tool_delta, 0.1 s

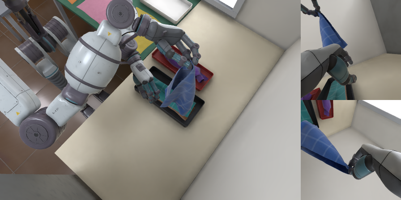R 123 572 330, 58 16 -80, 73 33 60, 0, tips 19 53 151, 29 67 154, 6 67 153. L -9 912 348, 23 74 -63, -57 63 53, 45, tips 21 -25 153, 30 -90 155, 6 -91 155. Base. Camera 1047, 0 94 34, 100 0 0

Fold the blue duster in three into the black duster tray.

R497506496502500493500t504512496i500491497m500497499 L500500500500500500501t500500500i500500500m500500500 B500500500
